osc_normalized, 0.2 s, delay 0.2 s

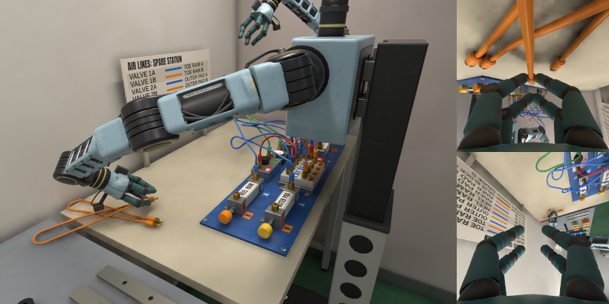R 398 -229 461, 32 56 -77, -87 50 0, 26, tips 19 -21 131, 19 21 131, -19 21 131, -19 -21 131. L 461 281 48, -38 -69 -62, 88 -48 0, 9, tips 18 10 130, 19 -15 130, -19 -4 131, -19 6 130. Base. Camera -110 765 495, 47 -78 -40, -86 -51 -2

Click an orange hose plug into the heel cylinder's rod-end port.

[0.000, 0.000, 0.000, 0.000, 0.000, 0.000, 0.53, 0.000, 0.000, 0.000, 0.000, 0.000, 0.000, 0.000, 0.000, 0.000, 0.000, 0.000, 0.000, 0.004, -0.003, 0.052, 0.000, 0.000, 0.000, 1.00, 0.000, 0.000, 0.000, 0.000, 0.000, 0.000, 0.000, 0.000, 0.000, 0.000, 0.000, 0.000, 0.000, 0.000, 0.000]
